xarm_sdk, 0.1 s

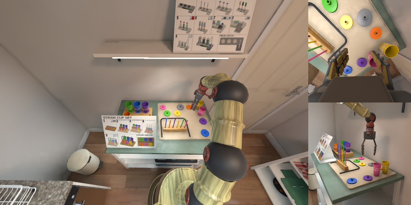R 690 -194 170, -1 1 -100, 79 -62 -1, 80. Base. Camera 59 190 916, 67 0 -75, 1 -100 0
arm.set_servo_cartesian([689.8, -194.4, 169.9, -179.4, 0.0, 51.7])
arm.set_gripper_position(518)
base.move(0.0, 0.0, 0.0)

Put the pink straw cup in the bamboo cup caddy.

arm.set_servo_cartesian([697.4, -249.4, 160.9, -179.7, 0.4, 49.7])
base.move(0.1, 0.2, 0.0)
